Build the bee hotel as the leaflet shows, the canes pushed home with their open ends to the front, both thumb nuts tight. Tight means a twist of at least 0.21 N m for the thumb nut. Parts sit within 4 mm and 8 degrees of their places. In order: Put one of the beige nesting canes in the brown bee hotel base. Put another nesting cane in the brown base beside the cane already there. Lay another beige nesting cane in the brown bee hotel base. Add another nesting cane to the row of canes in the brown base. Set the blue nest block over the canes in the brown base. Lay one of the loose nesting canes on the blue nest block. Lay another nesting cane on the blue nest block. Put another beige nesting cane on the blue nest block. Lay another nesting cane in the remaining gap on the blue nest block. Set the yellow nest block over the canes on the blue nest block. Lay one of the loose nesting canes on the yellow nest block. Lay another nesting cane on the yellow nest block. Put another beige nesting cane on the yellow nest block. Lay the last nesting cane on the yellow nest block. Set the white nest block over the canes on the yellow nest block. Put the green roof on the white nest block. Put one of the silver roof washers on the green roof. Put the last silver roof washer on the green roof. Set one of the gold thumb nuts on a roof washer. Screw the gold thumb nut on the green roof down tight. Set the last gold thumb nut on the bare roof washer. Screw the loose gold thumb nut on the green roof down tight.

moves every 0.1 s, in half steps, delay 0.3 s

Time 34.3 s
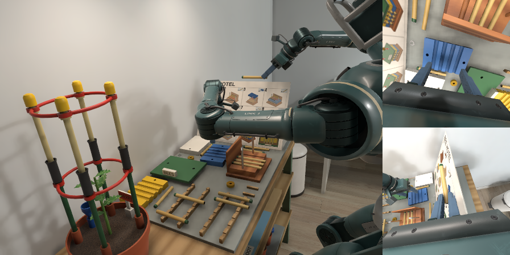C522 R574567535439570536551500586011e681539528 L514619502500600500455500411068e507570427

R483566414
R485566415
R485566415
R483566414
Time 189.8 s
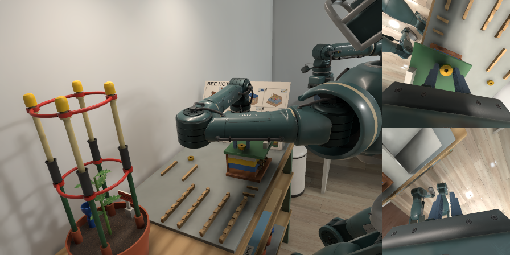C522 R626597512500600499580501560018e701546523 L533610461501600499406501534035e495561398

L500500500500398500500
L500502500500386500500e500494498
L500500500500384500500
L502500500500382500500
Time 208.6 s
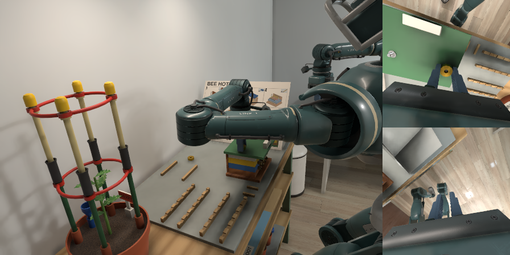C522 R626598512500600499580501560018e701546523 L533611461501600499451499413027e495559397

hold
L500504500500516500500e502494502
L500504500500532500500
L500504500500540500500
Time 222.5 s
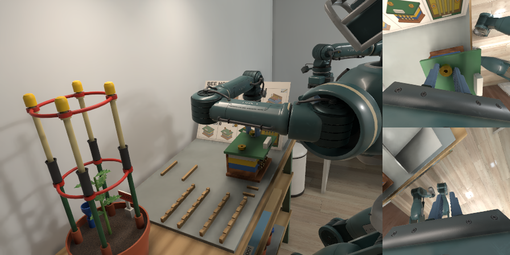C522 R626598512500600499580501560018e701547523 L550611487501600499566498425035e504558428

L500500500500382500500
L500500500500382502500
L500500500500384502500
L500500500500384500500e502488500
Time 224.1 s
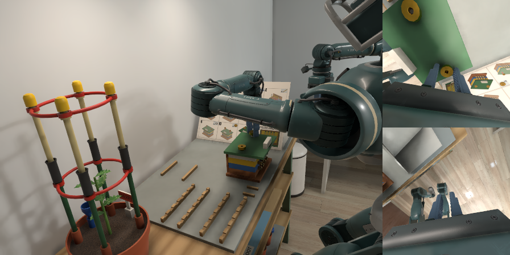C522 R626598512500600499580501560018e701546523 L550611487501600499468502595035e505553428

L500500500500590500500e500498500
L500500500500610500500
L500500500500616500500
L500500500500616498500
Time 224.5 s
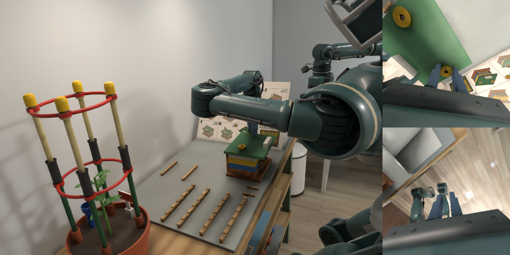C522 R626598512500600499580501560018e701546523 L550611487501600499490501600028e505553428

L500500500500616498500
L500500500500616498500
L500500500500616500500
L500500500500618500500
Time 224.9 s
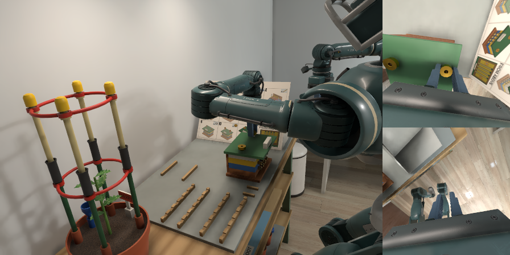C522 R626598512500600499580501560018e701546523 L550611488501600499567500574028e505554428

L500498500500618498500
L500498500500616498500
L500498500500616498500e500500500
L500498500500616498500
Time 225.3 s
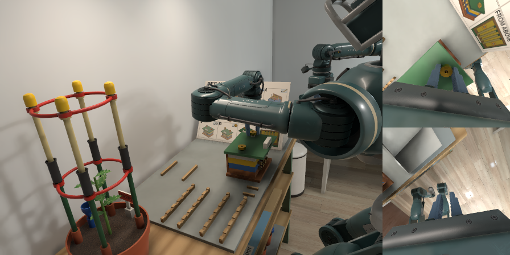C522 R626598512500600499580501560018e701546523 L550611488501600498600499498028e505556428

L500498500500618498500
L500498500500616498500
L500498500500616498500
L500498500500618500500
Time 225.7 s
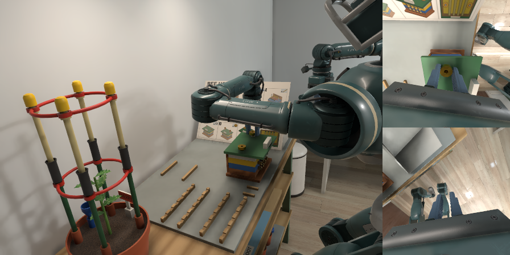C522 R626597512500600499580501560018e701546523 L550611487501600498565498424028e505557428

L500498500500616500500
L500498500500616498500
L500498502500618498500
L500498502500616500500e500496500
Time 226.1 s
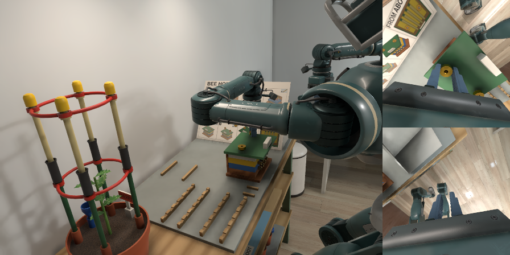C522 R626598512500600499580501560018e701546523 L550611487501600498486498401028e504559428

L500498502502616500500
L500498502502616500500
L500498502500616500500
L500498502500616498500
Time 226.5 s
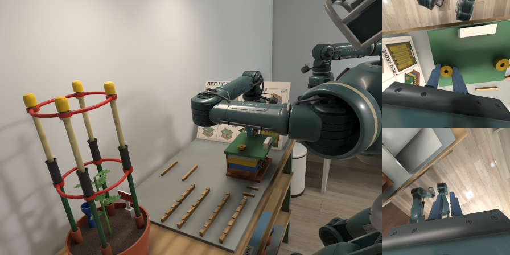C522 R626598512500600499580501560018e701546523 L550611487501600498417500444028e504560428

L500498502500610498500
L500498502502570500500
L500498502502528500500
hold
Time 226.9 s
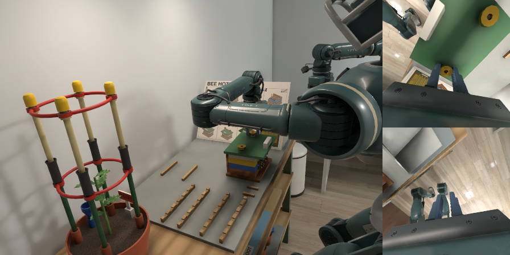C522 R626597512500600499580501560018e701546523 L550611487501600498406502533028e504561428

hold
L500498502500500500510
L500498502500500500507
hold
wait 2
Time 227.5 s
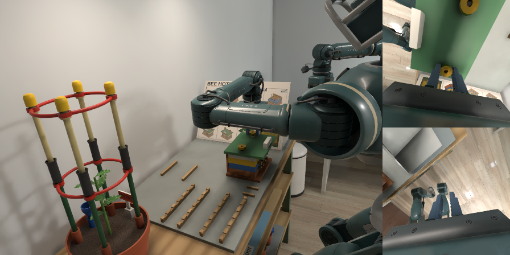C522 R626597512500600499580501560018e701546523 L550611487501600498411501545028e504562428

hold
L500500498500492500500
L500500498500452500500
L500500500500410500500
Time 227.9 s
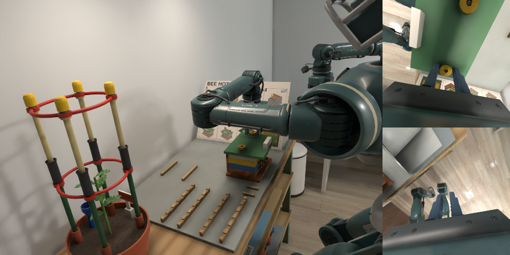C522 R626598512500600499580501560018e701546523 L549611488501600499411501545035e504561429

L500500500500388500500e502492502
L500500500500384500500
L500500500500382500500
L500502500500382500500
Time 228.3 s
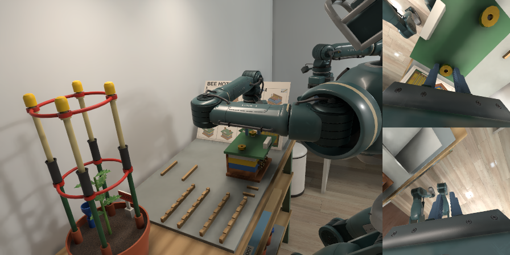C522 R626598512500600499580501560018e701546523 L550611487501600499400501504035e504561428

L500500500500384500500e500490498
L500500500500384500500
L500500500500384500500
L500500500500384500500
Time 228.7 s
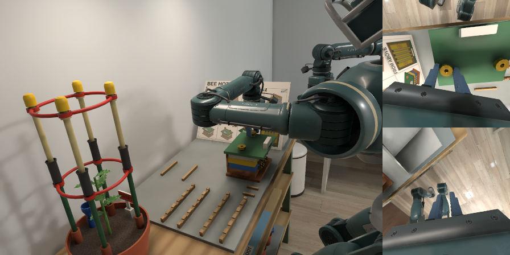C522 R626598512500600499580501560018e701546523 L550611488501600499431500427035e504560428

L500500500500384500500
L500500500500384500500
L500500500500382500500
L500500498498382500500e500490500
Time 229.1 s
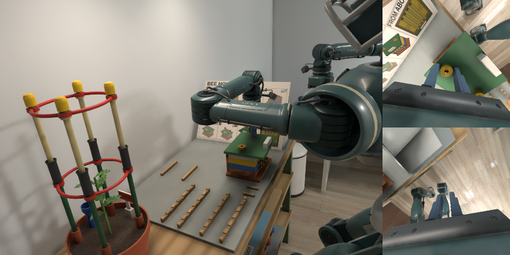C522 R626597512500600499580501560018e701547523 L550611488501600499508499400035e504559428

L500500498498384500500
L500500500500384502500
L500502500500384502500
L500498500500384502500e502488500
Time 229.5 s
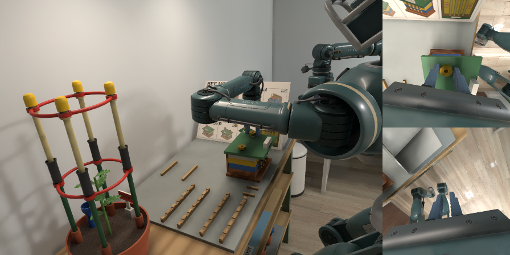C522 R626597512500600500580501560018e701546523 L550610487501600498586498450035e504557428

L500498500500384500500
L500500500500384500500
L500500500500384500500
L500500500500384502500
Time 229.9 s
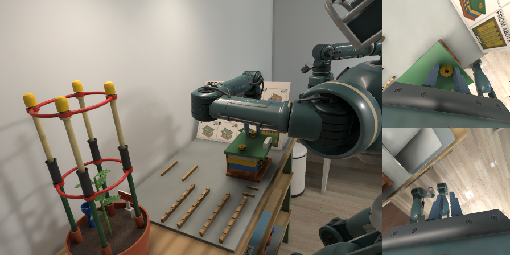C522 R626598512500600499580501560018e701546523 L550610487501600498598500521035e504556428

L500500500500384502500e502486500
L500500500500384500500
L500500500500384500500
L500500500500390500500
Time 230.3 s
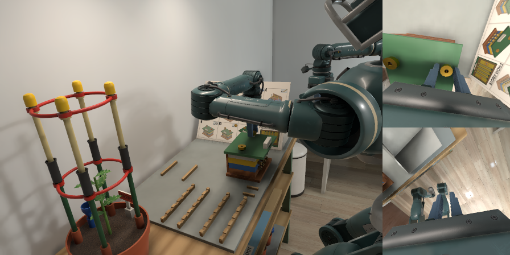C522 R626598512500600499580501560018e701546523 L550611487501600499549501587035e505555428

L500500500500430500500
hold
L500500500500496500500
hold
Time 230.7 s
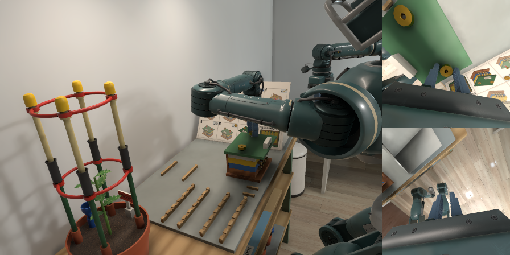C522 R626598512500600499580501560018e701546523 L550610488501600499473501596035e505553428

hold
L500502500500500500487
L502502500500508500500
L502502500498548500500
L502502500498590500500
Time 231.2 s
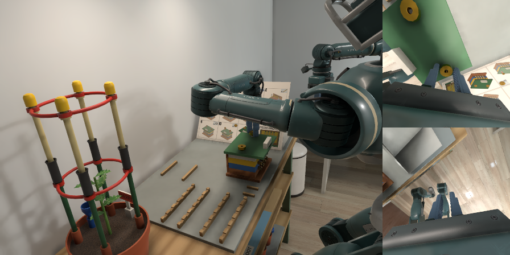C522 R626598512500600499580501560018e701546523 L550610487501600499468501595034e505553428

L502502500500612500500
L502502500500618498500
L502502500500618498500e500504500
L500502500500616498500
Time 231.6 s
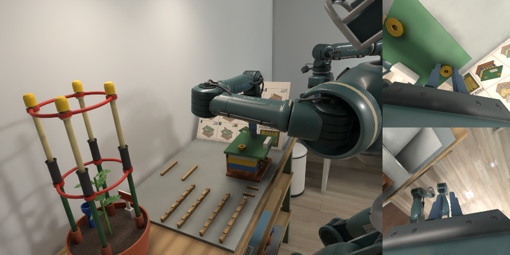C522 R626598512500600499580501560018e701546523 L550611488501600498510502600028e505554428

L500500500500616498500
L502500500500618498500
L502500500502616500500
L502500500502618498500
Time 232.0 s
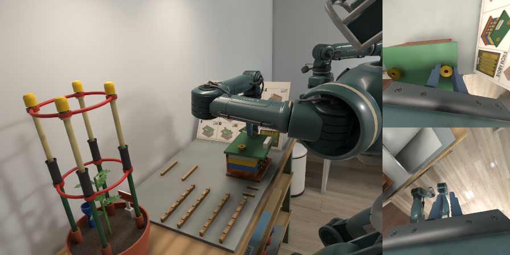C522 R626598512500600499580501560018e701547523 L550611488501600498581500558028e505555428

L500500500500618498500
L500500500500616498500
L500500500500616498500e500500500
L502500500500618500500
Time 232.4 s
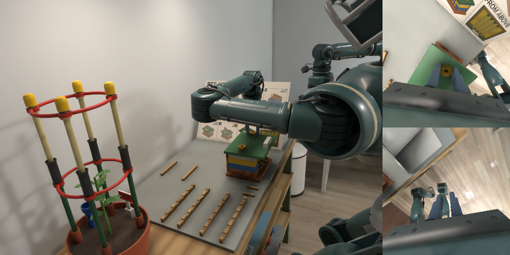C522 R626598512500600499580501560018e701546523 L550611487501600499597499477027e504557428

L502500500500616500500
L500500500500616498500
L500500500500616498500
L500500500500618500500
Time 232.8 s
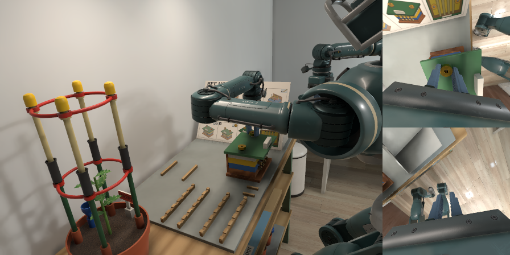C522 R626597512500600499580501560018e701546523 L550611488501600499548499412027e504558428

L500500502500618500500
L500500502500616500500
L500500502500616500500
L500500502500616500500
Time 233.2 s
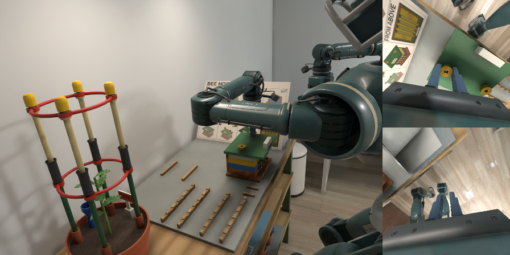C522 R626598512500600499580501560018e701546523 L550611487501600499466499406026e504559428

L500500502500616500500e500498500
L500500502500616498500
L500500502500618498500
L502498502500608500500
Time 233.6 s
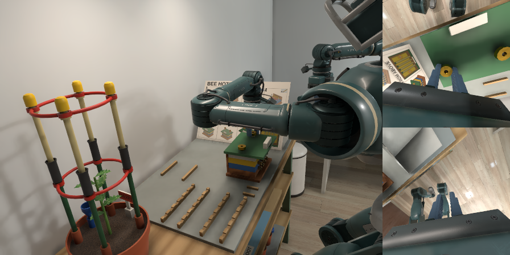C522 R626597512500600499580501560018e701546523 L550611487501600499407500463026e504561428

L502498502500568500500
L502498502500528500500
hold
hold
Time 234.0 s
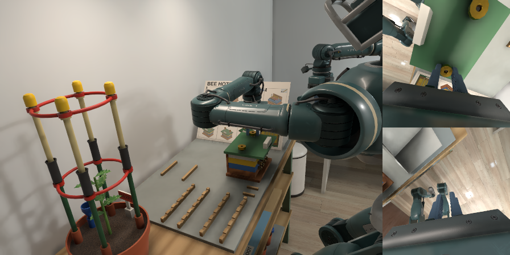C522 R626598512500600499580501560018e701546523 L550611487501600498408501539026e504561428

L502498502500498500510
L502498502500498500509
hold
hold
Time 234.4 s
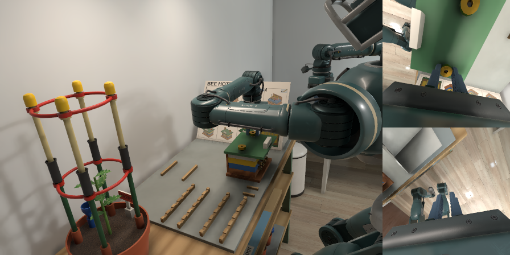C522 R626597512500600499580501560018e701546523 L549611487501600498410501545026e504561428

L500500500500492500500
L500500500500454500500
L500500500500412500500
L500502500500388500500
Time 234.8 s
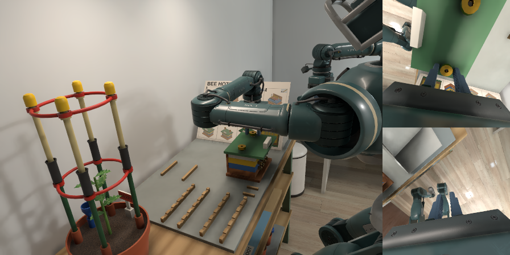C522 R626598512500600499580501560018e701546523 L550611487501600498410501543035e504561429

L500502500500384500500e500494500
L500500500500384500500
L500500500500384500500
L500502500500384500500e498492496
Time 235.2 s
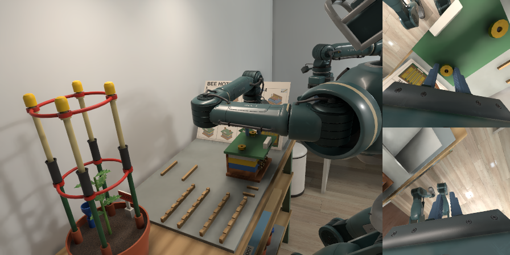C522 R626598512500600499580501560018e701546523 L550611488501600498402501482035e504561429

L500500500500382502500
L500498500500384502500
L500498500500384500500
L500500500500384500500
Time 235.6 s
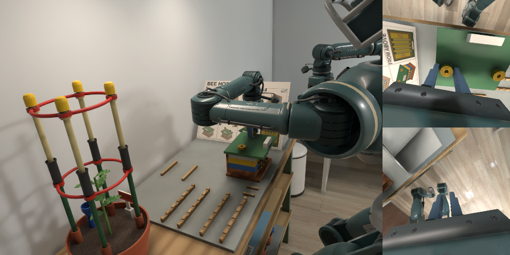C522 R626598512500600499580501560018e701546523 L550611488501600499448500414035e504560428

L500500500500384500500
L500500500500382500500
L500500500500382500500e500488498
L500500500500384500500
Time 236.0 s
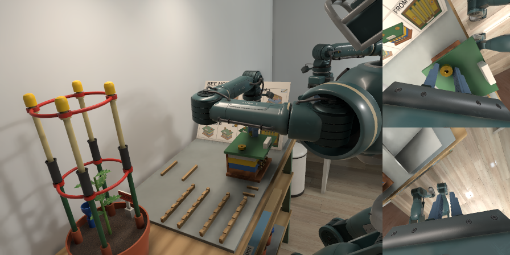C522 R626597512500600499580501560018e701546523 L550611488501600498530498404035e504559428

L500500500500384502500
L500500500500384502500
L500500500500384500500
L500500500500384500500
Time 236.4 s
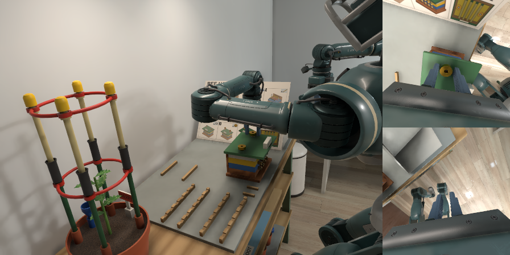C522 R626598512500600499580501560018e701547523 L550611488501600499591498460035e504557428

L500500500500384500500
L500500500500384500500e502486500
L500500500500384502500
L500500500500384502500
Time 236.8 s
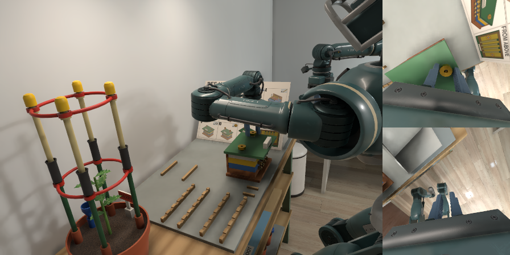C522 R626598512500600499580501560018e701546523 L550611488501600499591500541035e505556428

L500502498500384500500
L500500498500384500500
L500500500500392500500
L500500502500430500500
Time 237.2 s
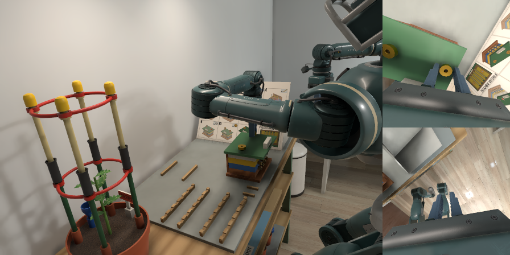C522 R626598512500600499580501560018e701546523 L550611488501600499529501596035e505554428

hold
hold
hold
L500500498500500500487
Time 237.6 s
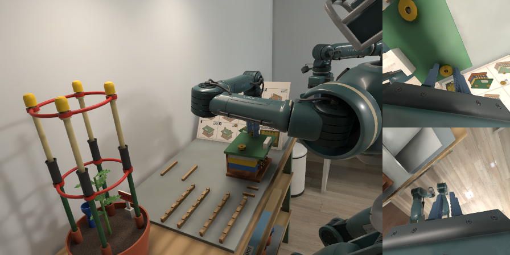C522 R626598512500600499580501560018e701546523 L550611488501600499468501595035e505553428

L500502498500508500500
L500502500500548500500
L500502500498590500500e500504502
L500502500498610500500
L500500500500616500495
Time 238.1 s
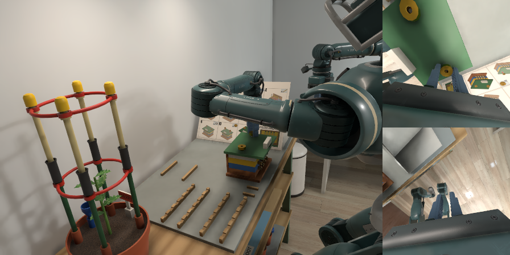C522 R626598512500600499580501560018e701546523 L550611488501600499469501595027e505553428

L500500500500618498500
L500500500500616498500
L500500500500616498500
L500500500500618498500
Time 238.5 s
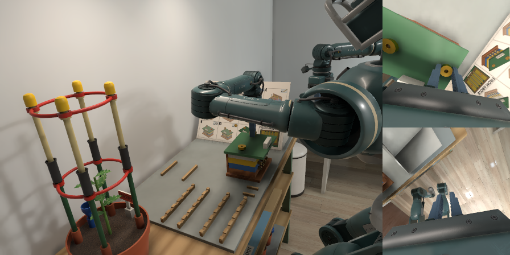C522 R626598512500600499580501560018e701546523 L550611487501600499541501591026e505555428

L500500500500618498500e500504500
L500500500500616498500
L500500500500616498500
L500500500500616498500
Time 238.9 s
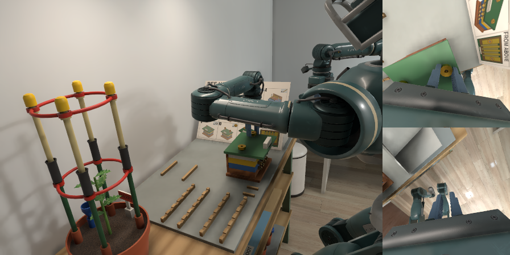C522 R626598512500600499580501560018e701546523 L550611487501600499595500530026e504557428

L500500500500616498500
L500500500500616498500
L500500500500616498500e502500502
L500500500500618498500
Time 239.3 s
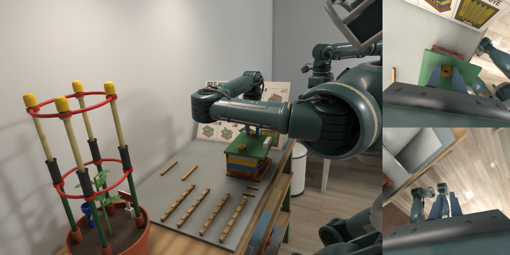C522 R626598512500600499580501560018e701546523 L550611487500600499586499449026e504558428

L500500500498616498500
L500500500498616500500
L500500500500616500500
L500498500500618500500
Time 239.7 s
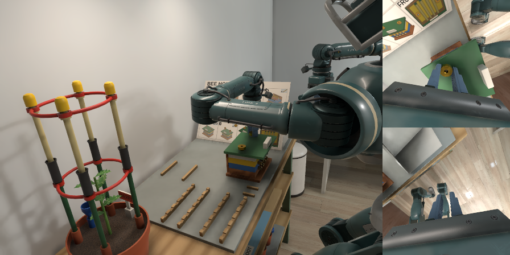C522 R626597512500600499580501560018e701546523 L550611487501600499518499402026e504558428

L500498500500616500500
L500498500500616500500
L500498500500618500500
L500498500500616498500
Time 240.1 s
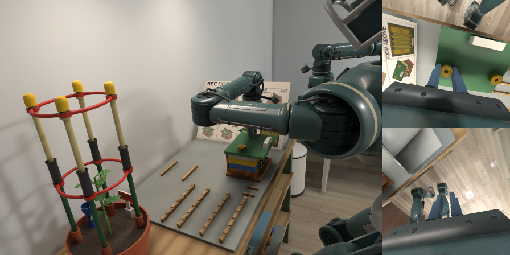C522 R626598512500600499580501560018e701546523 L550611487501600499439499421026e504560428

L500498500500616498500e502498502
L500498500500608500500
L500498500500570500500
L500498500500528500500
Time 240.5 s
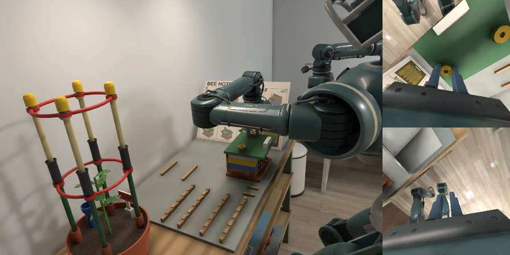C522 R626598512500600499580501560018e701546523 L550611487501600499400501494026e504561428

hold
hold
hold
hold
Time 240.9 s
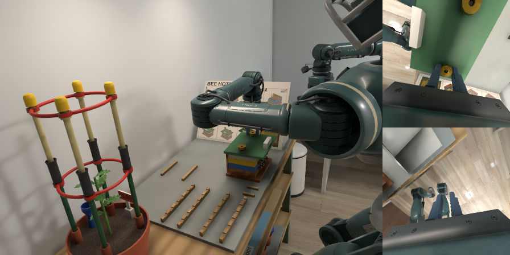C522 R626598512500600499580501560018e701546523 L550611487501600499410501544026e504561428

hold
L500496500
hold
hold
L500496500500500500510
L500496500500500500509
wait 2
L500502500500474500500
L500502500500426500500
